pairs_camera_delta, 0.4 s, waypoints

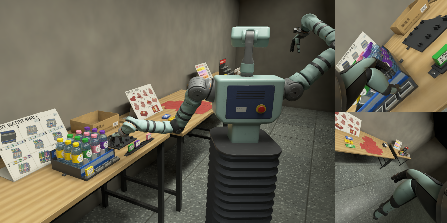R 800 -382 1713, 0 95 30, -2 -30 95, 81, tips 13 -10 103, 18 89 104, 3 90 105. L -298 205 1590, -12 93 36, 87 27 -41, 26, tips 12 -20 105, 18 -58 105, 3 -58 106. Base. Camera 759, 0 -95 -30

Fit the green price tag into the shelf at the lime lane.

R: position x=+1 y=+0 z=+1 rotation rx=+0.0 ry=+0.0 rz=+0.1 thumb thumb_x=+0 thumb_y=+0 thumb_z=+0 | L: position x=+65 y=-18 z=+112 rotation rx=+0.7 ry=+0.1 rz=+2.0 grip=+1 thumb thumb_x=+0 thumb_y=+0 thumb_z=+0 index index_x=+0 index_y=-1 index_z=+0 middle middle_x=+0 middle_y=+0 middle_z=+0 | base forward=+0 left=+0 turn_left=+0.0
